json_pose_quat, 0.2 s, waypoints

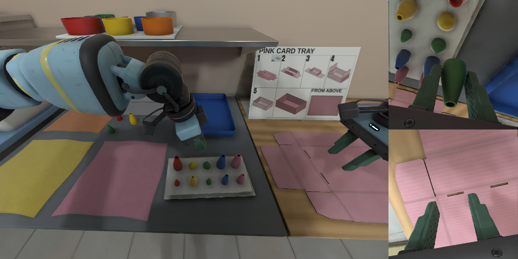R 412 -367 112, 1 1 -100, 100 1 1, 38. L 460 -8 102, 7 -34 -94, 98 20 0, 31. Base. Head 2 44. Camera 216 2 391, 72 2 -70, 3 -100 0
{"right": {"position": [0.412, -0.367, 0.112], "rotation": [0.001, 0.703, 0.711, 0.005], "gripper": 0.038}, "left": {"position": [0.460, -0.008, 0.102], "rotation": [0.139, 0.624, 0.761, -0.112], "gripper": 0.031}, "base": [0.000, 0.000, 0.000], "head": [0.029, 0.770]}

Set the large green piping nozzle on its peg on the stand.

{"left": {"position": [0.446, -0.021, 0.097], "rotation": [0.131, 0.661, 0.729, -0.120], "gripper": 0.026}}
